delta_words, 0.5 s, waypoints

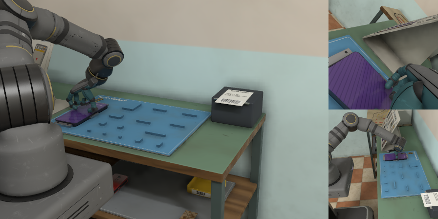R -258 444 1129, 0 100 0, -89 0 45, 25, tips 13 13 91, 13 65 91, 5 37 62. Base. Camera 1278, -1 36 93, 100 3 0

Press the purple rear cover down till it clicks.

R right 1 down 10 tipaway 1 close 1t500501500i500500500m500500500 B500500500
